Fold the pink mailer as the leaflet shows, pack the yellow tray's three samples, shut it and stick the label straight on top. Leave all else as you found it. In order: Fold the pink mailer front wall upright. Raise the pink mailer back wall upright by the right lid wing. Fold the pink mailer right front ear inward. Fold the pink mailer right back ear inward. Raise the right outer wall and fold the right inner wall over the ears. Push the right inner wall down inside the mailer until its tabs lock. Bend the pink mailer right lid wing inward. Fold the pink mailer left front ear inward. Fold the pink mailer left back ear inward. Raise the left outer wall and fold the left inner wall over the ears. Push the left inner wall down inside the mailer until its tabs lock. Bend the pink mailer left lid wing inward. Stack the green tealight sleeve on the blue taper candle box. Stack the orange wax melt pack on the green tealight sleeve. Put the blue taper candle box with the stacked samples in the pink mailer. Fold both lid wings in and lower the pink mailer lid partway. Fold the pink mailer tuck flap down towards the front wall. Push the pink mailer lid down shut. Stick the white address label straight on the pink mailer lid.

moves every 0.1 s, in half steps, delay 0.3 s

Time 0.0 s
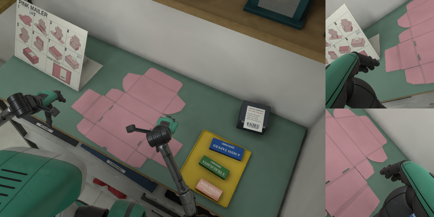C558 R499769389500600499525501597096t515488623i521606624m504606625r487607622l472604602e526765301 L400752405500600499474500403096t515512623i521394624m504394625r488393622l472396602e324748357

hold
B500504495
B498515484
B497528470
B497538459
B497542455
B497539458
B497529468
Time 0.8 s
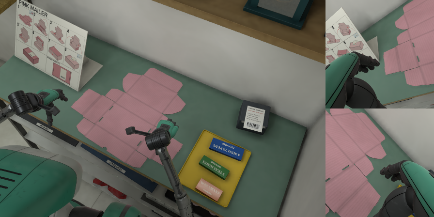C558 R497769384500600499533501595096t515488623i521606624m504606625r487607622l472604602e517765295 L399751408500600500467500406096t515512623i521394624m504394625r488393622l472396602e320748366

B499515483
R508502497
hold
hold
hold
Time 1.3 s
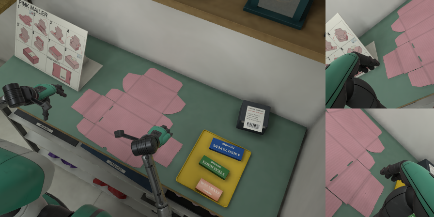C558 R492769379500600499541501591096t515488623i521606624m504606625r487607622l472604602e504765288 L397752413500600499458500409096t515512623i521394624m504394625r488393622l472396602e316748378

hold
R498518538500510500500 L527530491498504502500t500497501i500503501m500504500r500504500l500503502
R499538574502522500500 L559558479496508504500t500491501i500509501m500509500r500510500l500507504
R499548595502526498500 L575572476494510503500t500488501i500511501m500512500r500512500l500509504
R497546596502526498500 L573572476494508501500t500488500i500512500m500512500r500512500l501509504
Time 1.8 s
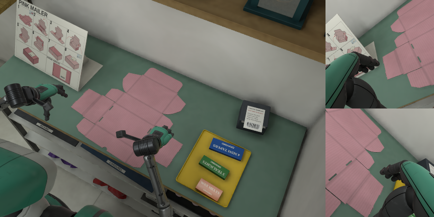C558 R493769379500600499542501591096t515488623i521606624m504606625r487607622l472604602e505765288 L398752412500600500458500409096t515512623i521394624m504394625r488393622l472396602e316748378

R495544594502526498500 L571572474496508502500t500489500i500511500m500512500r500512500l501508503
R495544592502526498500 L569570474496510504500t500488500i500511500m500512500r500512500l500509502
R497546592502526498500 L569570474496510504500t500487500i500511500m500512500r500512500l500512501
R498544586504526498500 L571570476496510502500t500488500i500511500m500511500r500511500l500512500
R498528556 L571572476494510501500t500495500i500502500m500501500r500505500l500505500
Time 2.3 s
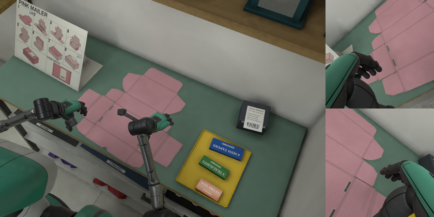C558 R493782403500600500562500579096t515488623i521606624m504606625r487607622l472604602e496767306 L417771405496600494451493413067t515495624i521413626m504412625r488412622l473409608e328756379

R497508522502506498500 L565566475494508501500t501481497i500510499m500505499r500503500l500503500
R500498502 L540540482t500499500i500503500m500503500
L515514492500502500500t500492498i500507499m500505499l500502500
Lt499507501i500498500m500501500r500501500
hold
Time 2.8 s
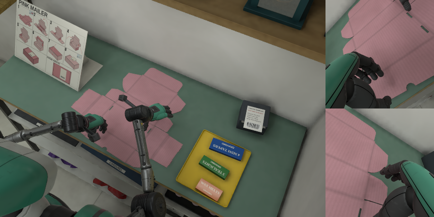C558 R492789418501600501572499569096t515488623i521606624m504606625r487607622l472604602e488765319 L435789399493599489444487418034t516475623i521426625m504424625r488424622l473422609e342764377

hold
L500498500
R502498498
L502496500
R502500500
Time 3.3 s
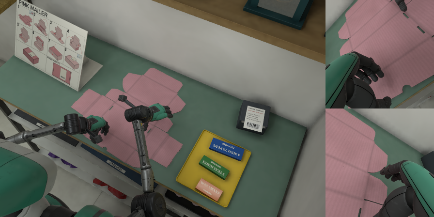C558 R492789418501600501572498569096t515488623i521606624m504606625r487607622l472604602e488765319 L435790399493599490444488418039t515481624i521426625m504426625r488425622l473423609e343764376

hold
hold
hold
R498526498 L500522500
R498550498 L500542500
R498550500 L498542500
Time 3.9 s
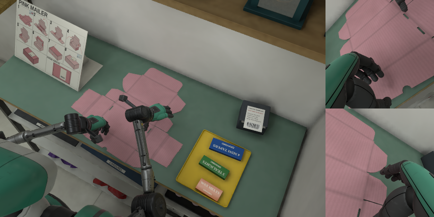C558 R493789418501600501572498569096t515488623i521606624m504606625r487607622l472604602e488765319 L436789399493599490444488418040t515481624i521426625m504426625r488425622l473423609e344764377

R498532500 L498528500
R500522500 L500522500
R500518500 L500520498
R500512500
Lm500499501
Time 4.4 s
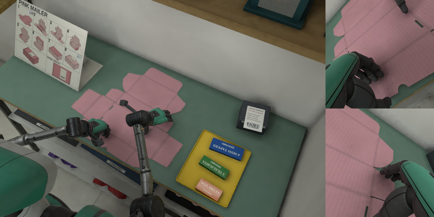C558 R493799417501600501572499569096t515488623i521606624m504606625r487607622l472604602e486767317 L436797399493599490444488418039t515481624i521426625m504426625r488425622l473423609e342766374

L498516498i501498501
R500510500
R498510500498498502500 L497516494498498504500i501497501
R493510495498492502500 L496516479496492504500
R487510490498486502500 L496516463496488504500i501496501
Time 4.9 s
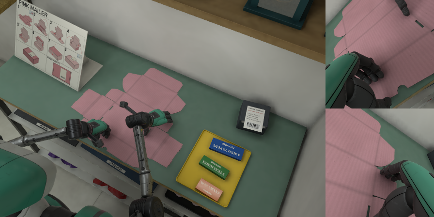C558 R493799418502600502572498569096t515487623i521606624m504606625r487607622l472604602e486767317 L436797399495599491444490418039t515481624i521428625m504426625r488425622l473423609e342766374

R481510488498484500500 L496516451496486504500e506512487
R481510488500482500500m501498501 L496516447496484504500i501502501e508512487
R482512486500484500500t500494498 L496514451493486505500i501507501
R483514486498486500500t500490497 L495510457493488505500i501511501
Rt501490497 L493500469500494502500i501513500
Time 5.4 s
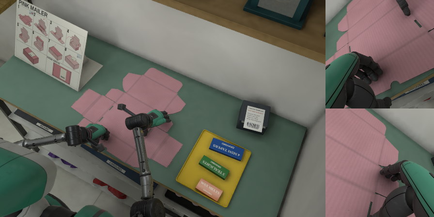C558 R490799416501600501566498575096t515494625i521606624m504607625r487607622l472604602e487768315 L435797393497600492452491413045t515481624i521417626m504425626r488425622l473423609e342768372

R494514495500496500500t501490497 L494492481506498499500i501512499
Rt501490497 L495486491515500496500i500507499
Rt501489496 L493488491521500492500i500499499
L491492489523500489500i499496500
Rt501489496m501501500 L491492487525502489500
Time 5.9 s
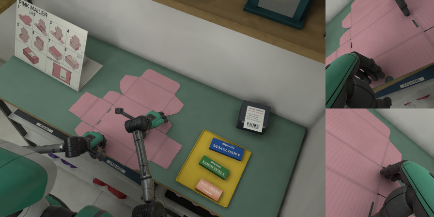C558 R488799415501600502560498580096t515492624i521606624m504606625r487607622l472604602e488769312 L434796385499600497459497409038t515481624i522430626m504425626r488425622l473423609e342770369

Rt501489496 L491494487525500489500
L493494489523500489500
L497498494515500494500
Rt501490496
Rm501502500
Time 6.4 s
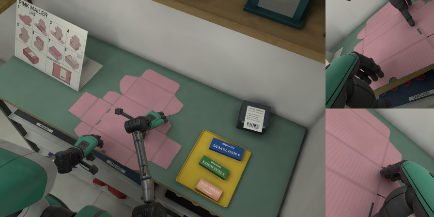C558 R488799415501600502560497580096t515488623i521606624m504605625r487607622l472604602e488769312 L432793383509598519460521411040t515481624i521426626m504425626r488425622l473423609e335770367

L500500502500500500500
Rt501497499 L500500504502502498500t500502500i500498500m500498500r500498500l500498500
R500504500t501501500 L499508512511506493500t500508500i500492500m500492500r500492500l500492500
R500496500t500503501e507494505 L500516520519510488500
R500490500t500504502 L497520526526512487500e457480503
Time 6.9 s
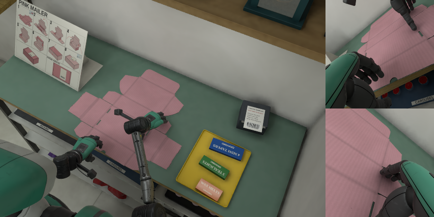C558 R488800414502600503560497580096t516480620i521606624m504607625r487607622l472604602e488769312 L432793383510597522460524412040t515481624i521426626m504425626r488425622l473423609e334771366

R500486500t499506502m501499500 L497520526526514487500
R500488500t499505502m500499500 L497520522526514487500
Rt500504502 L496522518524512487500
Rt500502501 L497522512515508490500
L499524506507504495500
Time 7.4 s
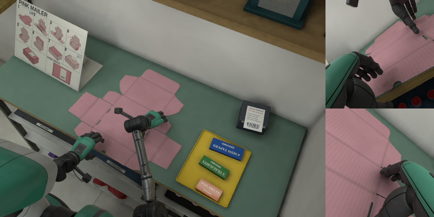C558 R488798415501600501559498580096t515484622i521606624m505607625r487607622l472604602e489768312 L432797390523589538455545423056t515489624i521418626m504417626r488417622l473415609e326767367

L500526502
L500524500
L500514500
Lm500501500
L500508502
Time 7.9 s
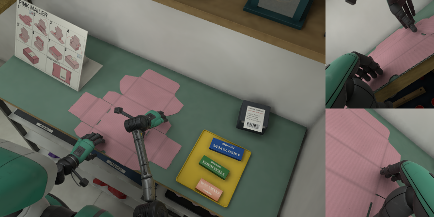C558 R488797414501600501559498580096t515488623i521606624m505607625r487607622l472604602e490768312 L432803392530584546455555430056t515489624i521418626m504417625r488417622l473415609e321766364

Lm500503500
Li500501499
hold
R500500500 L500506496498498502500m500503500
R500500498500502500500 L500506484498494502500m500504500
R500498496500504500500 L501506474498490502500
R500498496500504500500 L499504470498490502500m500506500
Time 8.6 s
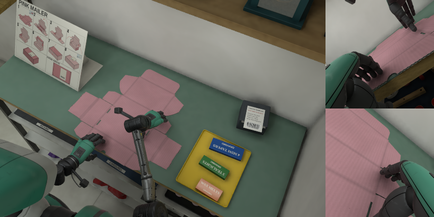C558 R488797414501600501559498580096t515488623i521606624m505607625r487607622l472604602e490768312 L432804392531583546455556430057t515489624i521417625m504416625r488417622l473415609e321766364

R500498496500504500500 L499504470496492502500i501502501m500507500e515514490
R500500496500504500500 L499504470496492502500m500508500e515514490
R500504498 L499498476496492502500i500503501m501509499e513512491
R500512498 L498490486494496503500m501509499
R500516500 L498484498493500505500i500503500m501509499
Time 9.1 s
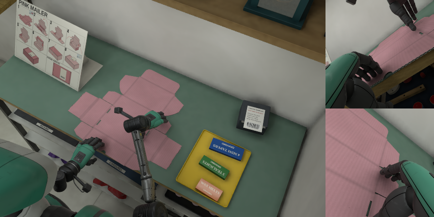C558 R488797414501600501562498579096t515488623i521606624m505607625r487607622l472604602e489769312 L432804387527583548460555427059t515489624i521416625m503414626r488417622l473415609e324770361

R500518500 L498478504493500505500i500500499
R500516500 L498480504m500498500
L500490502496500502500i500498500m500495500
Rm500500501 Lm500495500
Rt500502501 Lm500497500
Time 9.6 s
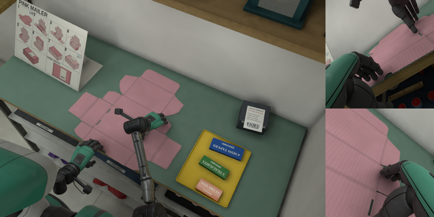C558 R488799413501600502562497578096t515487623i521606624m504606625r487607622l472604602e489769311 L431800384523586545461551423052t515489624i521419625m504424625r488417622l473415609e326770361

L500500502
R500508498 L512500497502504498500t500495500i500505500m500505500r500505500l500505500
R500498498 L538502488504512496500m500505500
R504490502498504502500t501502501 L557504480504520496500t500495500i500505500m500505500r500505500l500505500
R511486507500510502500 L561504477504524496500t500496500i500505500m500503500r500504500l500504500e531506510
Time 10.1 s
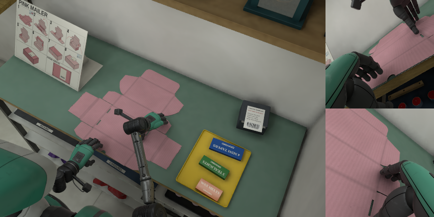C558 R488799413502600502562497578096t515487623i521606624m504606625r487607622l472604602e489769311 L431799384523587544460550423056t515489624i521418626m504418625r488417622l473416609e326770361

R513490510500512500500t501500500 L559502479504524496500t500496500i500503500m500501500e531504512
R515498510500512500500t500499500 L557502478504522496500t501482497i500510498m500505499e531504510
R511508507500510500500 L557502480504520496500t500498500i500502500m500501500e531504508
R506514505t499499500 L552502484504520496500t500503500i500498500e529502507
R500520500500502498500 L543502493504514496500e525502507
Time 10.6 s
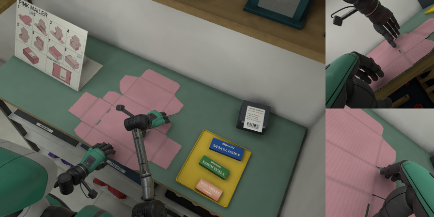C558 R490798415501600501568499573096t516489623i521606624m504606626r487607622l472604602e488768314 L448800379535584543448555435036t515478624i521427625m504426625r488425622l473423609e334773363

R500522500 L532500504502508496500
R500526498 L521494510
L513486510
Rm500501500 L507482507
Rt501501501 L504476504
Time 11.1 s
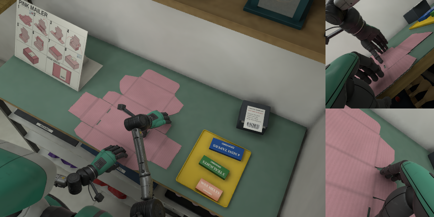C558 R491799416502600503570497571096t514487623i521606624m504606625r487607622l472604602e487768315 L458800377541581541443558442040t515480624i521426625m504426625r488425622l472423609e341773365

L505476509498500504500
Rt502502501m501501500 L512478517493500507500
L515480526489498511500
L512480534484496514500t500494500
Rm501500501 L506478539484496514500t499490500
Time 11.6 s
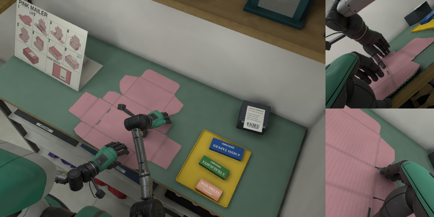C558 R491799416502600502570497571096t514487623i521606624m504606625r487607622l472604602e487768315 L459795379539583539441555441044t515485624i521425625m504426625r488425622l472423609e343772367

L497476544484494516500t499486499
L488476551486492515500t498483499e508476531
L481476556489490511500t498481499
Rt495499499 L475480564491490509500t497481498
Rt492499499m501497501 L470486565493490507500t496482498
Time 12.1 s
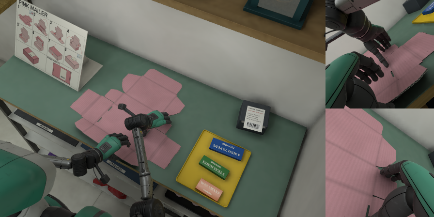C558 R491799416501600502571498571096t519489624i521606624m504608625r487607622l472604602e487768315 L459790385527592529438540433050t517491625i521425625m504426625r488425622l473423609e347770371

Rt489498499 L468488567495488506500t495484498
Rt487498499m502496501 L466490567498488502500
Rt485499499 L468490567500488502500t494491498
Rt483498498m502496502 L472492565500490500500t494493498
Rt482498498 L481496560502490500500t494494498e486484513
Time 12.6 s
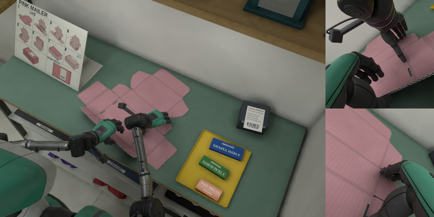C558 R491799417501600502572498570096t524489624i521606624m503608625r487607622l472604602e487768316 L451786400519595524443531424035t518476624i521425625m504426625r488425622l473423609e343764377

Rt481498498 L489500557502492500500t496495498
Rt480498497m502496501 L500506552t496496499
Rt479497497 L505512543500496502500t497496499
Rt481498496 L510518535t497496499
Rt481497496m502495501 L512522532t497497499
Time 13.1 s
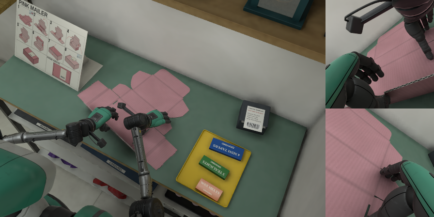C558 R490799417501600503572497570096t520489624i521606624m504607626r487607622l472604602e487768316 L447785413518595526448531421036t514477624i521425625m504426625r488425622l472423609e341761379

Rt480497496 L509522525t497498500
L504516517t497500500
hold
Lt497502501
Rt488500498m501494501 Lt497503501
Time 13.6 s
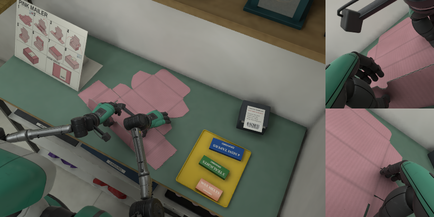C558 R491799416502600503572496570096t512487622i521606624m504608625r487607622l472604602e487768315 L449788419517595525449531420035t515475623i521425625m504426625r488425622l472423609e344761380

R503524494496492502500 L500508500502498500500t497503501
R500524496496486502500t489501498 L505502491504496498500t498503500
R500524496498480500500m502494502 L508498481506494497500t498503500
R500524498498476500500t490502499 L511496477506492497500t500503500
R500524496496474502500t489502499 L513498475508492497500t503502501
R500524496496474502500t492503500 L515502476509492495500t504500501
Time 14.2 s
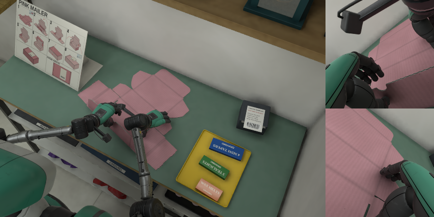C558 R490799417502600503569497573096t512486622i521606624m503607625r487607622l472604602e487768315 L450787418518594528450533420039t511479624i521425625m504426625r488425622l472423609e344762379

R502524496496474502500t494503500 L515504476509490495500t505498501
R500524496496472502500t496503500m504495501 L514506480509490495500t506496500
R498524498498474502500t497503501 L516510482506492497500t507495500
R498522498498476502500t498504501m506495502 L516512488506492497500t507494500
R498522496498480502500t498504501 L517514496506494497500t508495500
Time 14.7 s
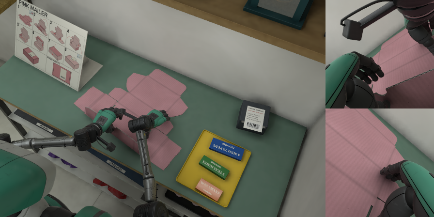C558 R491800417502600503552496585096t510486622i521606624m501606625r487607622l472604602e491768312 L452785411519591537459541419044t511485625i521425625m504426625r488425622l472423609e348766375

R498524498498486502500t499504501m507496502 L515518506t508495500e510500499
R496524498t499504501 L513518512t508495500
Rt499505501m507496501 Lt509496500
hold
Rt499506501m507496500
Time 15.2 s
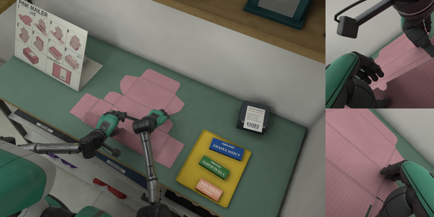C558 R491799417502600503543496590096t512486622i521606624m502606626r487607622l472604602e493767311 L455788411519589541463545419040t513481624i521425625m504426625r488425622l472423609e351767374

Rt500506502
R494524499498492502500t500507502
R498524498498494502500t502507502
Rt503508502m503497501
Rt504508502
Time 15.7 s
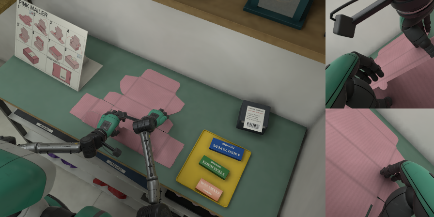C558 R490799417502600503542497591096t511487622i521606624m507606625r487607622l472604602e493767311 L455788411519589541463545419040t516481625i521425625m504426625r488425622l472423609e352767374

Rt504509503 Lt504496499
Rt504509503
Rt505509502m501497501 Lt503496499
Rt505508502m500497501 Lt503496500
Rt505507501m499497501
Rt505506501m499497501 Lt502496500
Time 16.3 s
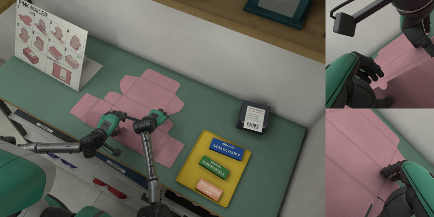C558 R490799417501600503540497591096t513488623i521606624m509606625r487607622l472604602e493767311 L455788411519589541463545419040t517481624i521425625m504426625r488425622l472423609e352767374

Rt505504501m498497502
Rt506503501m498497502
Rm497497502 Lt502497500
Rt507504501
Rm496498501 Lt501497500
Rt508504501
Rt506509503i500499500m496497500r500498500l500499501 L502506504t500496499i500501500m500501500r500502500l500502500
Rt503515503i500493501m498493499r500493500l500495503 L493500495492502503500t500494500i500504500m500504500r500505500l500505500
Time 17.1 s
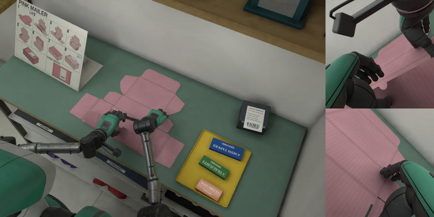C558 R490799417501600503539497592096t513488622i521606624m507606626r487607622l472604602e493767310 L455788410519589541463545419040t516480625i521425625m504426625r488425622l472423609e352767374

Rt502520503i500488501m499489500r500488500l500492504 L480490482483508508500t500495500r500505500l500505500
Rt502519502i500486500m499487500r500488500l501492504 L469492474479512512500t499499500i500504500m500504500r500505500l500505500
Rt502519502i500488500m499486501r500488500l501492504 L461504471479516512500t499501499i500504500m500504500r500505500l500505500
R502520500i500487500m500486501r500488500l500492503 L459518473481520512500i500504500m499504500r500505500l500505500
R502514502t502516501i500493500m500487500r500489500l500491502 L460526477483522512500t499501500i500504500m499504500r500505500l500505500
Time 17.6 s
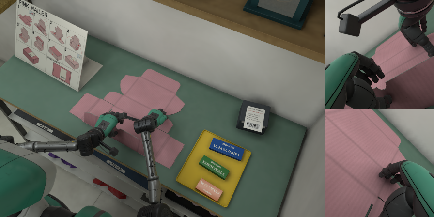C558 R490799417501600502539498592095t513489623i521596625m505603624r488597622l472598606e493767311 L453786407518593533458538417034t516478625i521429625m504429625r488430622l472428609e350767375

R506500501500504502500t503514501i500494500m500487500r500495500l500493501 L471528489487520511500i500504500m500504500r500505500l500505500
R510482499502508504500t503514500i500495500m500488500r500496500l500495500 L482526498491518507500i500504500m500504500r500505500l500505500
R520470498503514510500t503513500m500495500r500498500l500496500 L491524505496518504500i500504500m500504500r500505500l500505500
R531468493500522518500t501505500m500497500l500498500 L495524509496518502500i500504500m500504500r500505500l500505500
R539474490499526524500t500503500i500498500 L495526511498518502500i500504500m500505500r500505500l500505500
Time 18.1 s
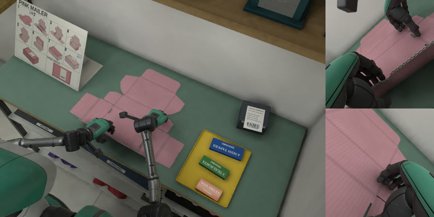C558 R491799416499600501541500591064t513504624i521582625m504584625r488582622l473585609e493766311 L443791401512598517441521422029t515479624i521435625m504436625r488438622l472436609e338764375

R541478491499528524500t501516498i500491499m500495499 L497524512498516502500m500505500r500505500l500505500
R541480491499528524500t500501500i500499500m500500501e512492501 L497518508498510502500i500499500m500505500r500506500l500505500
R541480491499528524500t500498501i500503501m500501501 L498510504m500505500e495492507
R541480491497528524500i500505501 Lm500502500
R541480491497528524500 L498506500500500500500t500490499i500504499m500501499r500499500l501499500
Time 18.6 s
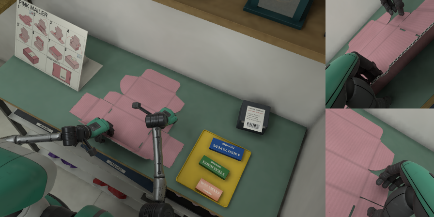C558 R500791415480598503561510579040t515521623i521574625m504578625r488580622l473582609e495765312 L442797403513598512429518432022t515479624i521440625m504443625r488447622l472445609e333761376

R537482492497528524500 Lt501479495i499511497m501503498
R535484494499528524500 Lt503468489i499516494m501507496l500499500
R530488497499528524500 L496494496498500498500t503472488i499516493m500507496
R524492499499526524500 L493482491496500496500t502479491i499514494m500507497
R516498500497526524500 L489472489495500491500t501483493m500507498r500503500l500503500
